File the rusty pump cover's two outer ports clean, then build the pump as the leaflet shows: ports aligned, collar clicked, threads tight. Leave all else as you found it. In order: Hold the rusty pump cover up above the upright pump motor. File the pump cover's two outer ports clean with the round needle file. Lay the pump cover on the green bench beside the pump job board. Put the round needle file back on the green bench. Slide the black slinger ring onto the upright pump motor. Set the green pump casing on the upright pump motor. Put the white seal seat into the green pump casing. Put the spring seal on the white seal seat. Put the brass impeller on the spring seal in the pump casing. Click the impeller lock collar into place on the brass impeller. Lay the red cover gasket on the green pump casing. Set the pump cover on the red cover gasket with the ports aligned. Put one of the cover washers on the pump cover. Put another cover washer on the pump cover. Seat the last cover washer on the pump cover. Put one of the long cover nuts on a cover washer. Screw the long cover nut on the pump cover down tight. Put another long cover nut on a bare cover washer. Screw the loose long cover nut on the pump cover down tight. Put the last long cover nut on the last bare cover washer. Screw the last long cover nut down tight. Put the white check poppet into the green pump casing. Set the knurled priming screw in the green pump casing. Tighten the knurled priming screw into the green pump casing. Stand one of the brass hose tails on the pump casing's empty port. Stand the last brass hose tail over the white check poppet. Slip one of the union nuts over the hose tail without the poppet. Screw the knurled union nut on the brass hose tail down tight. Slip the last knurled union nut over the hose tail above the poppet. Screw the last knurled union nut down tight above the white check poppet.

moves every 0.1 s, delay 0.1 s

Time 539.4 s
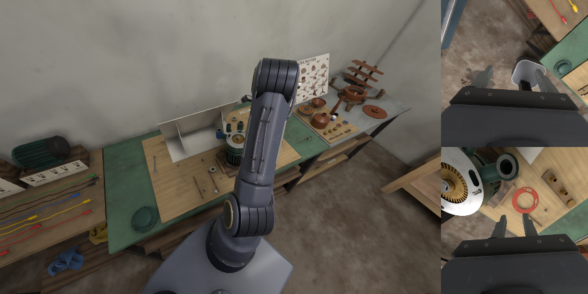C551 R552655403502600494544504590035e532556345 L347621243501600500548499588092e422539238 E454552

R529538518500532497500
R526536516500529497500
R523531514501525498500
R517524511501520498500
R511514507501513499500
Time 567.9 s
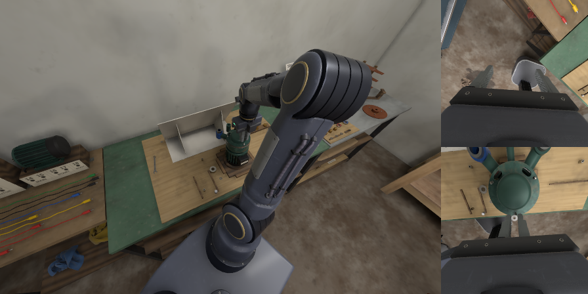C551 R528637372500600500590500544014e539535308 L347620243501600500548499588092e421539238 E454552

hold
hold
R501506498
R501513496
R501514496
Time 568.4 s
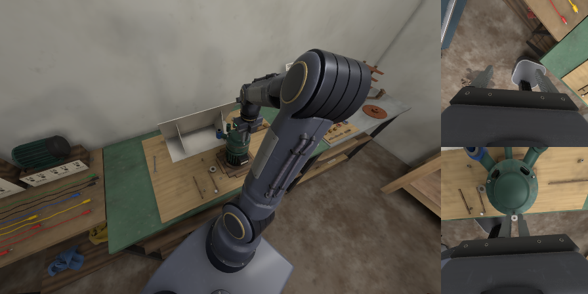C551 R528640371500600499590500544014e538535309 L347620243501600500548499588092e422539238 E454552

R501509498
R501506499
R500505499
hold
hold
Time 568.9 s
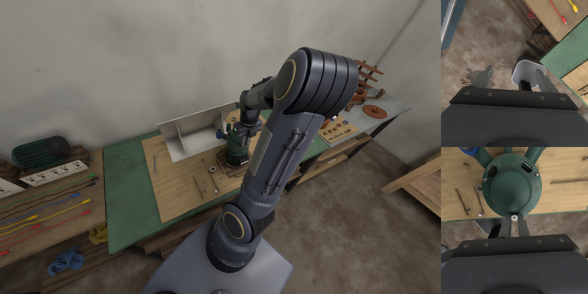C551 R528644371500600499590500544014e536535311 L347620243501600500548499588092e422539238 E454552

hold
R501501499
R501504500501500500497
R501505500500500500497
R501504499500500500497
hold
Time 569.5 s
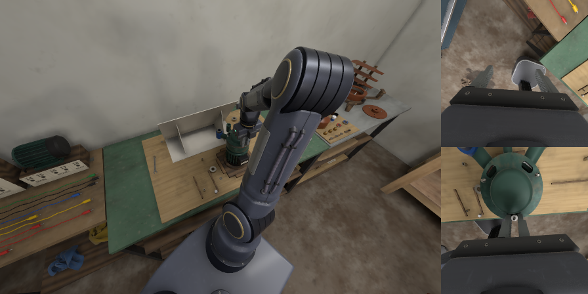C551 R528646371500600500590500544014e535536312 L347620243501600500548499588092e422539238 E454552

hold
hold
hold
R501500499500500500510
R501500499500500500508
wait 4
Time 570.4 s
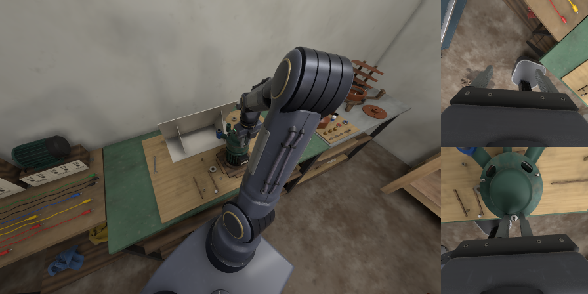C551 R528646371500600500590500544022e535536312 L347620243501600500548499588092e422539238 E454552

R501494499
R501484499
R500477499
R500477499
R500483499
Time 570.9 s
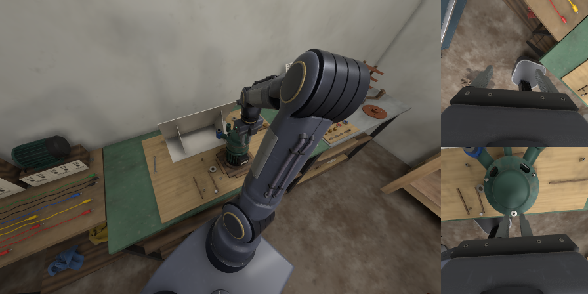C551 R528638371500600500590500544022e539535307 L347620243501600500548499588092e422539238 E454552

hold
R500498499
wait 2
R501499499
B500500501
B500500508
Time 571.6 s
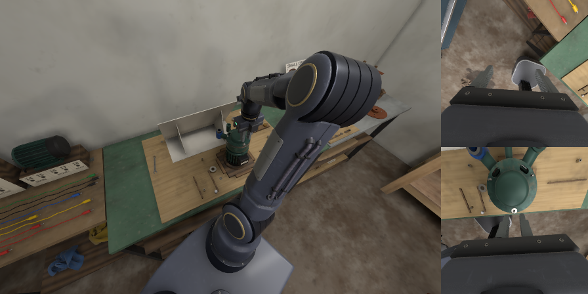C551 R528636371500600500590500544022e540535306 L347620243501600500548499588092e422539238 E454552

B499499520
B498498535
B497497548
B496496559
B495496567
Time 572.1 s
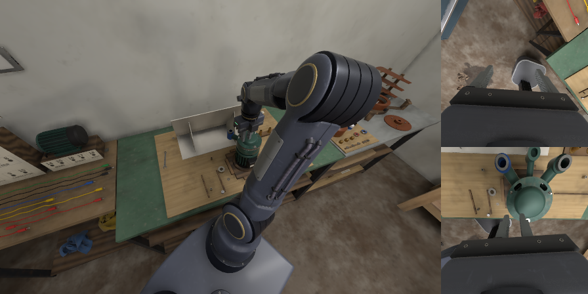C551 R529636371500600500590500544022e540535306 L347620243501600500548499588092e422539238 E454552

B495496572
B496496575
B496496572
B496496566
B496496560
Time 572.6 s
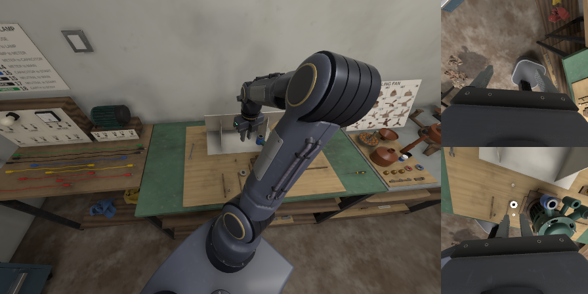C551 R528636371500600500590500544022e540535306 L347620243501600500548499588092e422539238 E454552

B497497547
B498498535
B499499520
B500500510
B500499513
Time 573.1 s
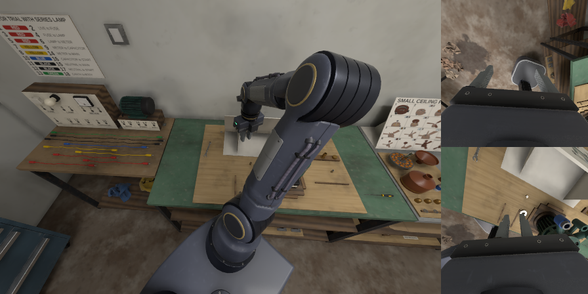C551 R528636371500600500590500544022e540535306 L347620243501600500548499588092e421539238 E454552

B499496525
B499494540
B499492553
B499491563
B499491569
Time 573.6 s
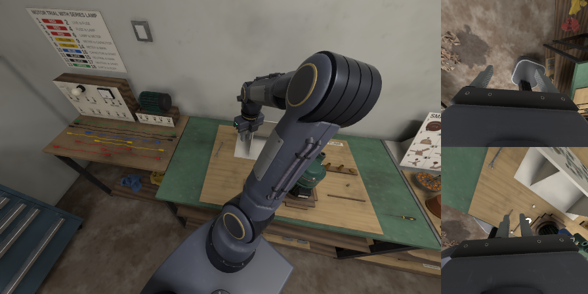C551 R528636371500600500590500544022e540535306 L347620243501600500548499588092e422539238 E454552

B499490575
B499490574
B499490570
B499491565
B499492557
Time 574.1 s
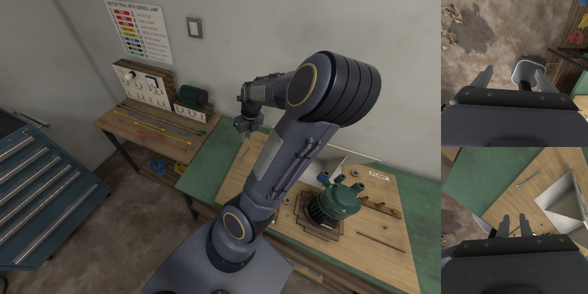C551 R528636371500600500590500544022e540535306 L347620243501600500548499588092e422539238 E454552

B499494545
B499496530
B500498516
hold
hold
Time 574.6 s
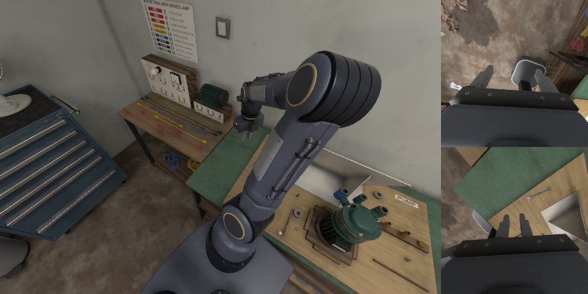C551 R528636371500600500590500544022e540535306 L347620243501600500548499588092e422539238 E454552

hold
hold
E496500
E476500
E445500
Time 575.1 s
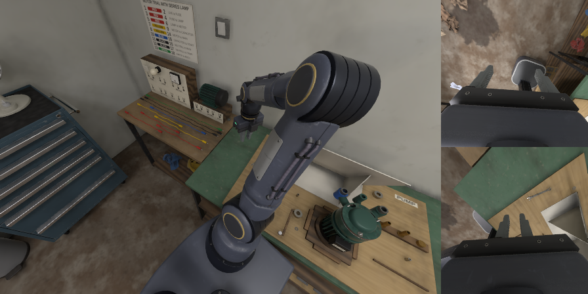C551 R525636372500600500589500546022e538535307 L347620240501600500546499589092e422539236 E452552

E416500
E401500
E406500
E432500
hold
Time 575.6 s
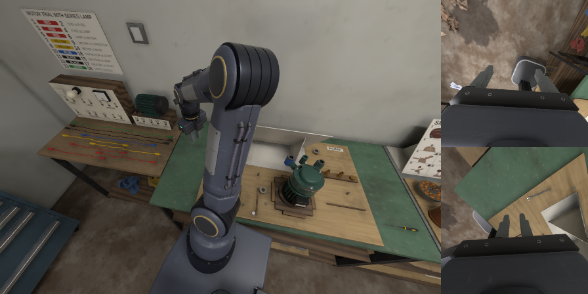C551 R463636369500600500560500580022e503535316 L360620173501600501503499600092e428539202 E427552

hold
hold
hold
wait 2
R507504509500499500516
R513510519
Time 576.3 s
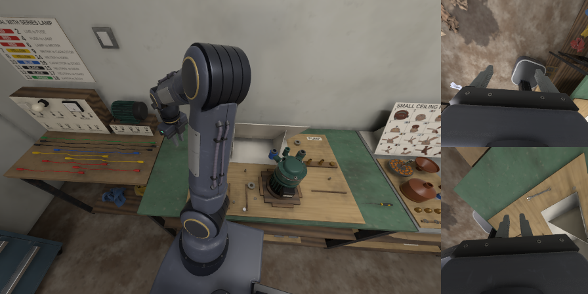C551 R456636367500600500556500583022e498535317 L364620165501600501498499600092e430539198 E424552

R518515529500498500500
R522518535500497500500
R525520539500497500500
R525520540501497500500
R526521542501496500500
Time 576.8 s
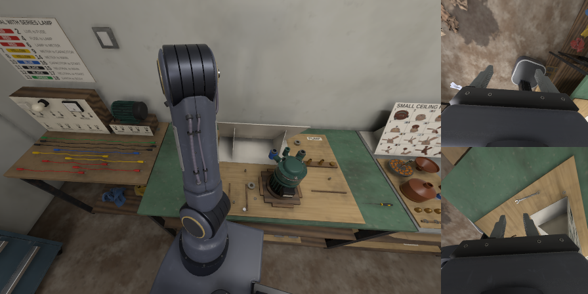C551 R467645385500600499552500585038e482540327 L364620165501600501498499600092e430539198 E424552

R527521542501496500500
R526522541501496501500
R525522541501496501500
R524526539500497500500
R522529536500497500500
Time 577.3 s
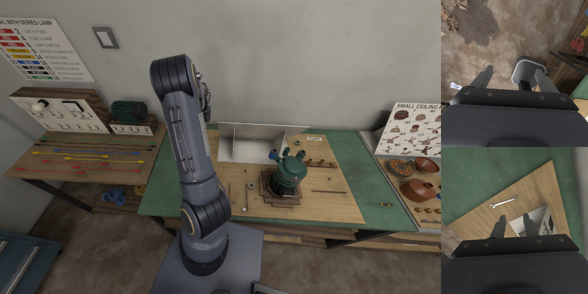C551 R480657407500600500546500589038e475555346 L364620165501600501498499600092e430539198 E424552

R521533533501497500500
R520536531501497500500
R517537529
R515533525501498500500
R513526520
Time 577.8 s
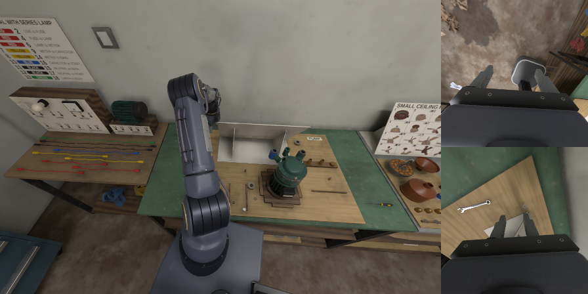C551 R492678425500600499541501591038e478576362 L364620165501600501498499600092e430539198 E424552

R509518514501499500500
R504509507
R501502501
hold
hold
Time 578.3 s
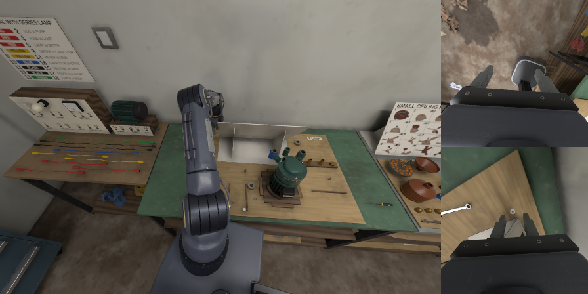C551 R494684429500600500540500592038e480582365 L364620165501600501498499600092e430539198 E424552

hold
hold
hold
R499498499
hold
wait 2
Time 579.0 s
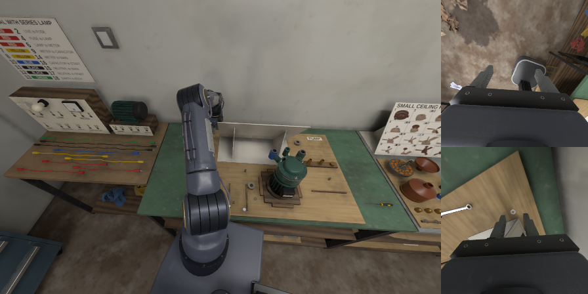C551 R494683429500600500540500592038e479581365 L364620165501600501498499600092e430539198 E424552

R501509497500500500497
R501518496500500500497
R501522496
R501518497500500501497
R501515497501500501497
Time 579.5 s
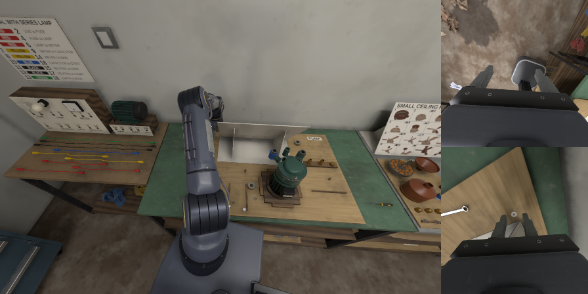C551 R494691428500600500540500592034e480586367 L364620165501600501498499600092e430539198 E424552

R501511498501500500497
R500507499
R500504499
R500502499
hold
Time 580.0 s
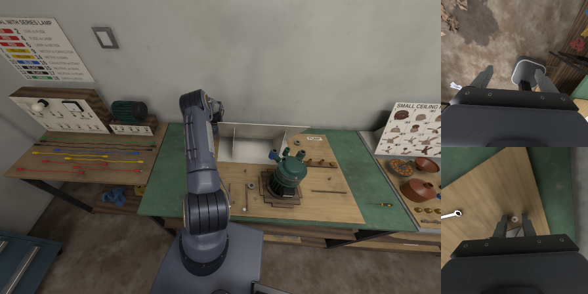C551 R494695428500600500540500592031e480588368 L364620165501600501498499600092e430539198 E424552

R501500499500500500497
R501500499500500500497
R501500499500500500497
hold
R501500499500500500497
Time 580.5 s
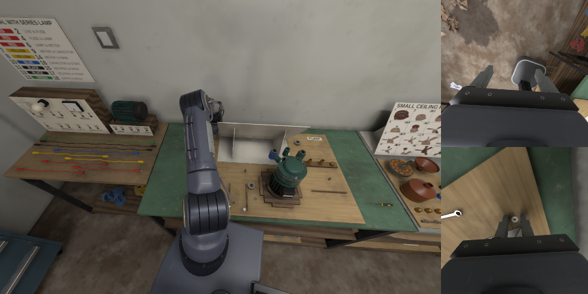C551 R494695428500600500540500592025e480588368 L364620165501600501498499600092e430539198 E424552

hold
R501500499500500500497
hold
R501500499500500500497
hold
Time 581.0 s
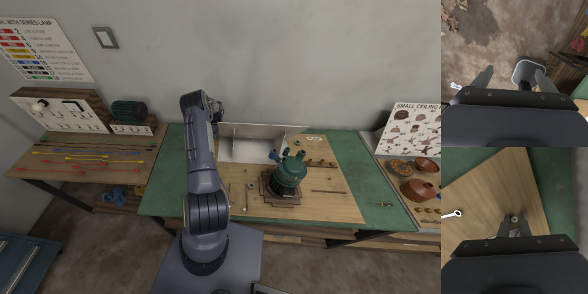C551 R494695428500600500540500592016e480588368 L364620165501600501498499600092e430539198 E424552

R500500499500500500497
hold
R500500499500500500497
hold
R501500499500500500497
R501500499500500500497
R501500499500500500497
R500500499500500500497
R500500499500500500497
R500494499500500500497
R500482499500500500497
R501466499500500500497e496479491
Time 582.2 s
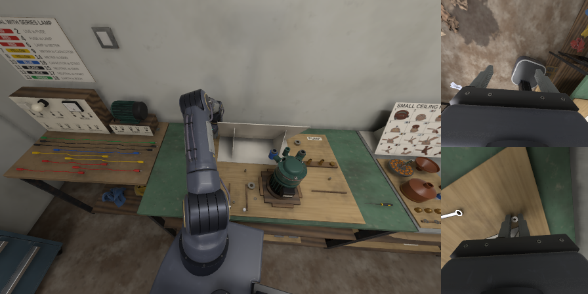C551 R494693428500600500540500592014e480586367 L364620165501600501498499600092e430539198 E424552

R501453498500500500497
R500448499500500500497
R501450499500500500497
R501455499500500500497
R501466499500500500497
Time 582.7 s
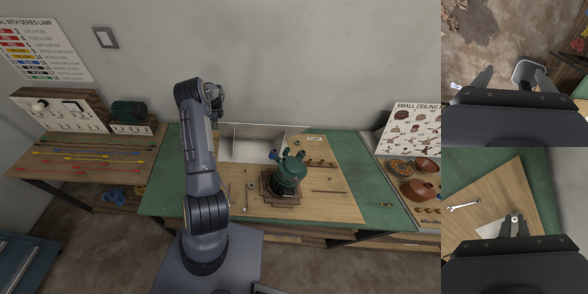C551 R494668428500600500540500592014e480572361 L364620165501600501498499600092e430539198 E424552

R501476499500500500497
hold
R500497499500500500497
hold
R501499499
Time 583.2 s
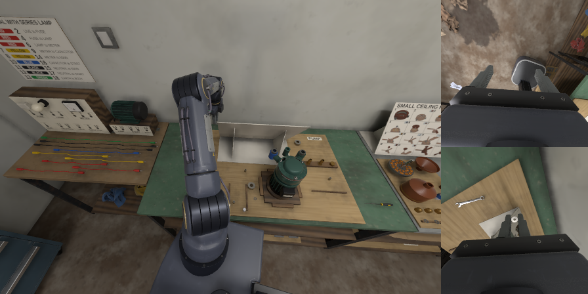C551 R494662428500600500540500592014e480569359 L364620165501600501498499600092e430539198 E424552

R501499499500500500497
R501499499500500501497 B499500500
R501499499500500501497 B493499498
R501499499500500500497 B482496493
R502499499500500500497 B469493487
B457491483
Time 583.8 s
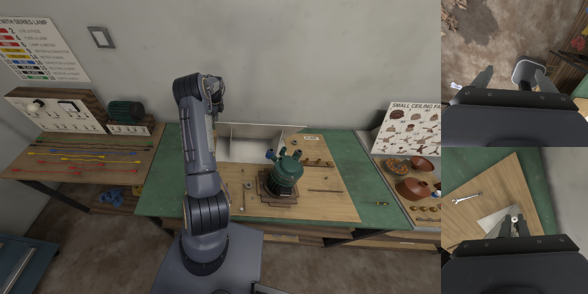C551 R495662428500600500540500592014e482569359 L365621165501600501498499600092e432538198 E424552

R503499499500500501497 B448490480
R500499498500500500497 B440489476
R502499499500500500497 B439489475
B437488474
R499499499 B439489475
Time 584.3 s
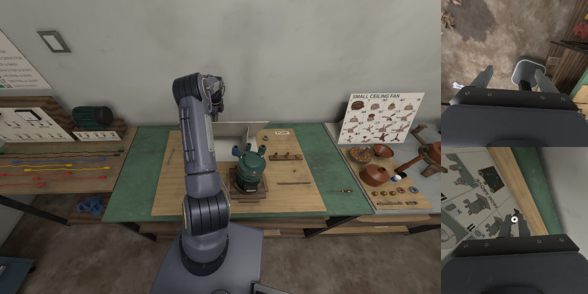C551 R494662428500600500540500592014e476569359 L364620165501600501498499600092e427538197 E424552

R500499499501500500497 B446490478
R498498498501500500497 B453491481
B464493485
B476495490
R499499499500500500497 B489497495
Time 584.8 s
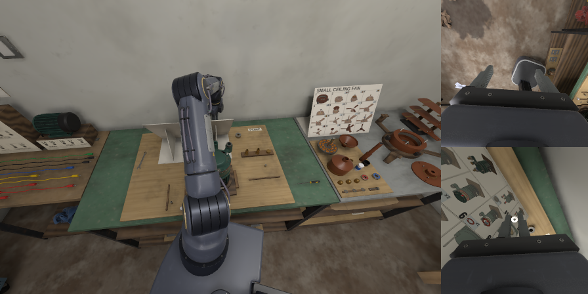C551 R493662428499600500540500592014e479569359 L363620165500600501498499600092e429539198 E424552

R498500499500500499497 B492497497
R499500500500500499497 B485494494
B472489488
B460485483
R505499499500500501497 B451482479
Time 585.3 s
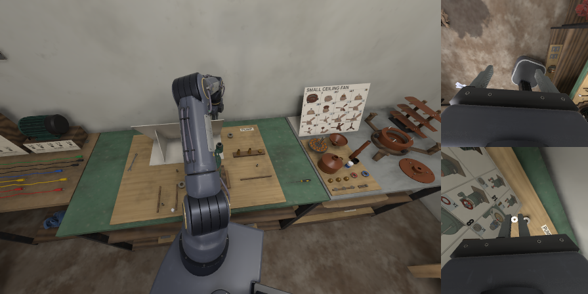C551 R495662428501600500540500592014e482569359 L365620165501600501498499600092e432538198 E424552

R501499499500500501497 B446480477
R498499499500500500497 B442479476
R498499499500500500500 B440478475
B443479475
B448480477
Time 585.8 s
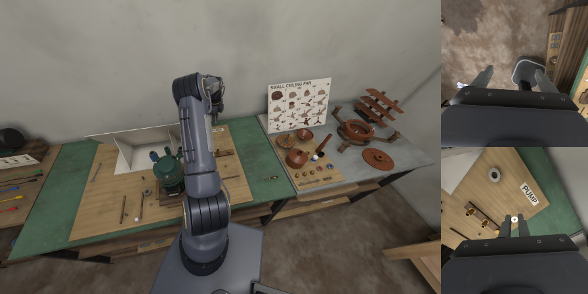C551 R494662428500600500540500592014e475569358 L364620165501600501498499600092e427538197 E424552

R499499499500500500497 B453482480
R501499499500500500497 B464486485
R499499498500500500497 B473490488
R499498498500500500497 B486495494
R498499499500500499497
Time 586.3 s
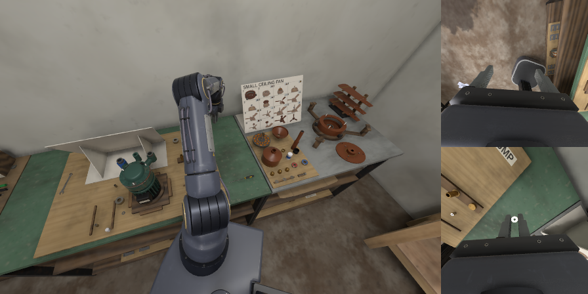C551 R493662428499600500540501592014e479569359 L363620165500600501498499600092e429539198 E424552

R497499499501500499497
hold
hold
hold
R501499499500500500497
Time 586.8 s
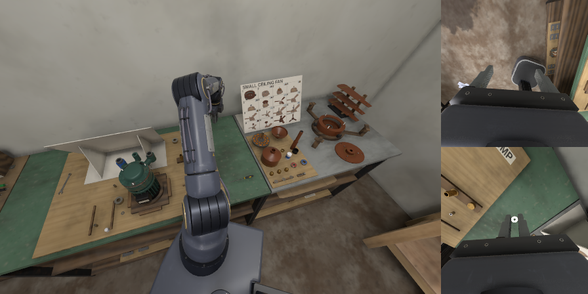C551 R494662428500600500540500592014e480569359 L364620165501600501498499600092e430539198 E424552

R500499499500500500497
R501499499500500500497
R501499499500500501497
R501499499500500501497
R499498497500500500497
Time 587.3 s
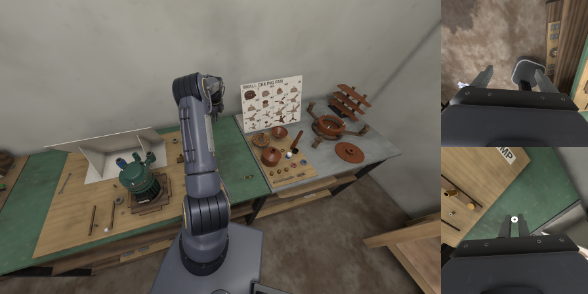C551 R494662428500600500540500592014e480569359 L364620165501600501498499600092e430539198 E424552

R490495489500500499497
R481492480
R472488471500501500500
R466486466
R461485462500501500500
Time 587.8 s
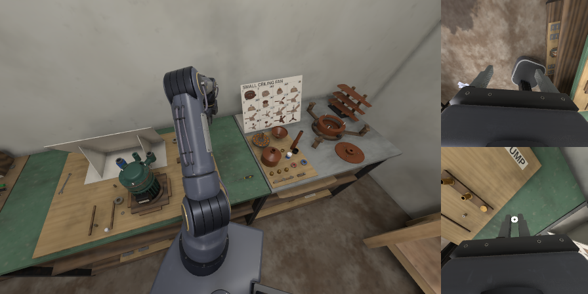C551 R482658417500600500541499591014e476559350 L364620165501600501498499600092e430539198 E424552

R460485460500501500500
R461484461
R461484461499501500500
R461485462499502500500
R460485461
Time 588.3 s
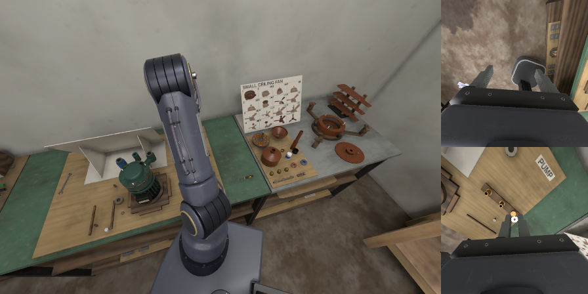C551 R461650397500600501543499590014e474546335 L364620165501600501498499600092e430539198 E424552

R461485461
R461485460499501500500
R462486462
R460485461500501500500
R460486461500501501500
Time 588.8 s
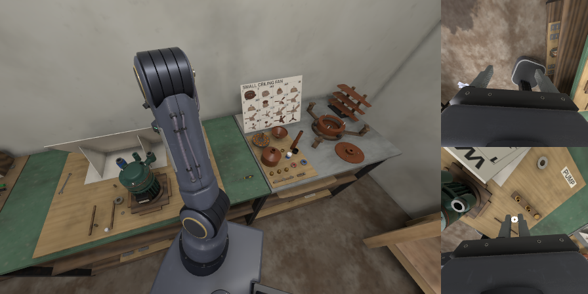C551 R437642375501600501545499589014e476539324 L364620165501600501498499600092e431539198 E424552

R460487460500502501500
R461490461e490497488
R460493461499501500500
R458495460
R461496461500501500500
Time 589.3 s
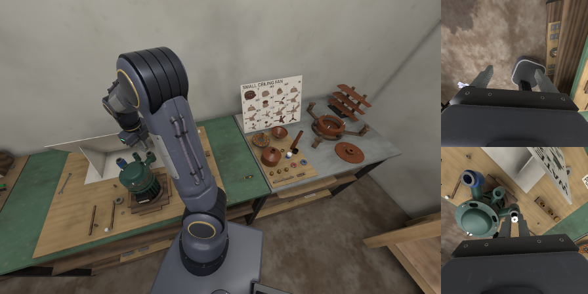C551 R417638356501600500547500588014e471538318 L364620165501600501498499600092e431539198 E424552

R462496463
R465497465500501501500
R472498471
R480498480499501500500
R490499490
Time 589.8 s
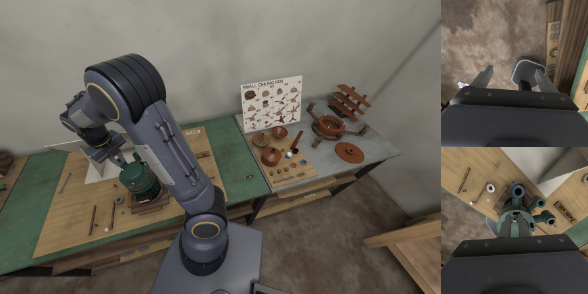C551 R400637340501600500548500588014e462539313 L364620165501600501498499600092e431539199 E424552

hold
R501499499
hold
R501501500
R503507500
